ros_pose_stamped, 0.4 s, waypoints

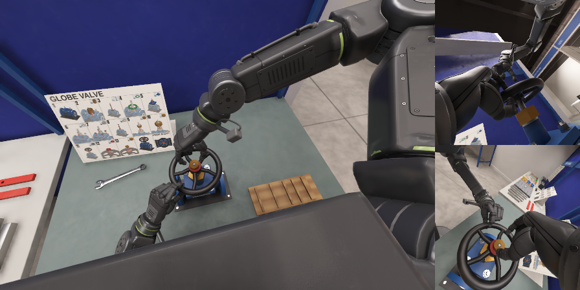R 321 4 284, -14 -1 -99, -5 100 0, 21, tips 12 16 104, 13 63 105, 5 36 62, -9 34 55, -18 34 49. L 278 45 219, 60 -77 -21, -16 14 -98, 9, tips 15 -23 90, 15 -53 92, 5 -38 53, -9 -36 47, -18 -35 43. Base. Head -13 58. Camera 118 -16 668, 51 -12 -85, -23 -97 0
right_pose: {position: {x: 0.3207, y: 0.0044, z: 0.2845}, orientation: {x: 0.022, y: -0.997, z: 0.004, w: 0.070}}
right_gripper: {position: 0.0212}
right_thumb: {thumb_x: 0.0125, thumb_y: 0.0156, thumb_z: 0.1045}
right_index: {index_x: 0.0129, index_y: 0.0627, index_z: 0.1053}
right_middle: {middle_x: 0.0053, middle_y: 0.0361, middle_z: 0.0620}
right_ring: {ring_x: -0.0087, ring_y: 0.0342, ring_z: 0.0554}
right_little: {little_x: -0.0185, little_y: 0.0335, little_z: 0.0495}
left_pose: {position: {x: 0.2776, y: 0.0448, z: 0.2194}, orientation: {x: -0.269, y: 0.731, z: -0.597, w: 0.192}}
left_gripper: {position: 0.0093}
left_thumb: {thumb_x: 0.0147, thumb_y: -0.0235, thumb_z: 0.0904}
left_index: {index_x: 0.0148, index_y: -0.0530, index_z: 0.0916}
left_middle: {middle_x: 0.0055, middle_y: -0.0378, middle_z: 0.0528}
left_ring: {ring_x: -0.0087, ring_y: -0.0360, ring_z: 0.0473}
left_little: {little_x: -0.0183, little_y: -0.0346, little_z: 0.0430}
base: {forward: 0.0000, left: 0.0000, turn_left: 0.000}
head: {pan: -0.231, tilt: 1.014}

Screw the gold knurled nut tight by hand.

right_pose: {position: {x: 0.3215, y: 0.0045, z: 0.2842}, orientation: {x: 0.022, y: -0.997, z: 0.004, w: 0.070}}
right_gripper: {position: 0.0210}
right_thumb: {thumb_x: 0.0127, thumb_y: 0.0158, thumb_z: 0.1045}
right_index: {index_x: 0.0128, index_y: 0.0626, index_z: 0.1053}
right_middle: {middle_x: 0.0053, middle_y: 0.0365, middle_z: 0.0615}
right_ring: {ring_x: -0.0087, ring_y: 0.0342, ring_z: 0.0556}
right_little: {little_x: -0.0183, little_y: 0.0335, little_z: 0.0495}
left_pose: {position: {x: 0.2786, y: 0.0446, z: 0.2190}, orientation: {x: -0.269, y: 0.731, z: -0.597, w: 0.192}}
left_gripper: {position: 0.0203}
left_thumb: {thumb_x: 0.0137, thumb_y: -0.0164, thumb_z: 0.0910}
left_index: {index_x: 0.0138, index_y: -0.0624, index_z: 0.0914}
left_middle: {middle_x: 0.0055, middle_y: -0.0376, middle_z: 0.0582}
left_ring: {ring_x: -0.0087, ring_y: -0.0335, ring_z: 0.0514}
left_little: {little_x: -0.0178, little_y: -0.0331, little_z: 0.0462}
head: {pan: -0.230, tilt: 1.013}
